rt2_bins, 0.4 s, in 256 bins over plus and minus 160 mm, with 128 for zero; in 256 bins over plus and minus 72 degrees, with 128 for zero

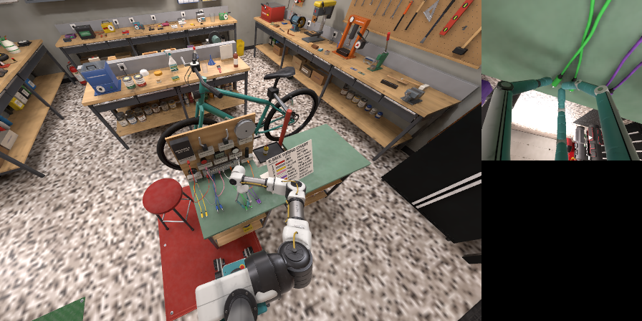R 411 -196 27, -47 -8 -88, -3 -99 10, 15, tips 0 -28 199, 6 3 199, -6 3 200. Base. Camera 12 -30 1167, 57 -17 -80, -30 -95 -1

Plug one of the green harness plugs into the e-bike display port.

0 128 128 120 128 128 128 233 128 128 128 128 128 128 128 128 128 128 128 128
